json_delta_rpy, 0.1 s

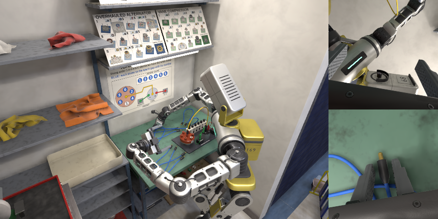R 506 -472 18, 53 -3 -85, -5 -100 0, 28. L 388 37 344, -69 -71 -13, 41 -53 74, 110. Base. Camera 342 911 1043, 4 -86 -52, -100 -5 -1

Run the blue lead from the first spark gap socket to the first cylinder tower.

{"right": {"grip": 0.00}}
